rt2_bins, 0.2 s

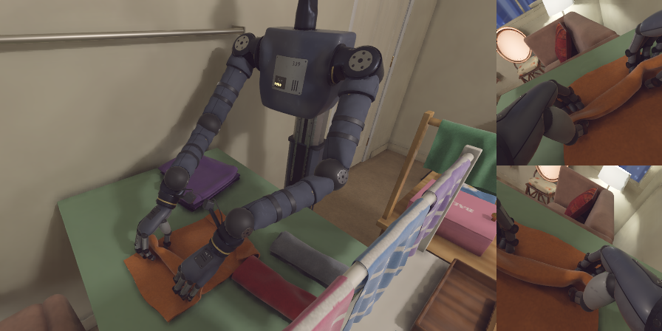R 678 -34 818, 9 23 -97, 99 -12 6, 26, tips 16 29 123, 21 69 125, 4 71 125, -12 71 121, -28 73 110. L 674 108 819, 3 -25 -97, -99 12 -6, 22, tips 16 -35 121, 21 -69 124, 4 -74 125, -13 -75 122, -27 -76 110. Base. Camera 909 486 1441, -66 -54 -53, -65 76 3

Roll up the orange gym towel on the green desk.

0 127 128 128 128 128 128 167 128 128 128 128 127 128 128 128 128 128 128 128 128 127 128 127 128 128 128 128 128 255 128 127 129 127 131 128 128 132 128 128 133 128 128 132 128 128 128 128
